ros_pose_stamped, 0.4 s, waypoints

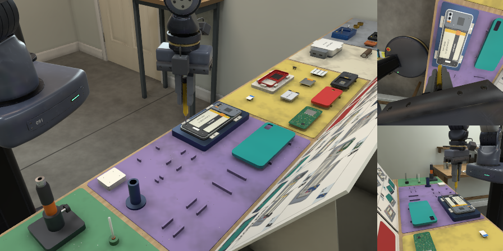R 458 129 100, 0 0 -100, 99 17 0, 11. Base. Camera 713 -456 449, -33 77 -55, 92 38 -1
pose: {position: {x: 0.4576, y: 0.1292, z: 0.0996}, orientation: {x: 0.646, y: 0.764, z: -0.001, w: 0.002}}
gripper: {position: 0.0112}
base: {forward: 0.0000, left: 0.0000, turn_left: 0.000}

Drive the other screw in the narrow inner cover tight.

pose: {position: {x: 0.4560, y: 0.1298, z: 0.0990}, orientation: {x: 0.921, y: 0.390, z: 0.000, w: 0.001}}
gripper: {position: 0.0002}
base: {forward: -0.0001, left: -0.0002, turn_left: 0.000}
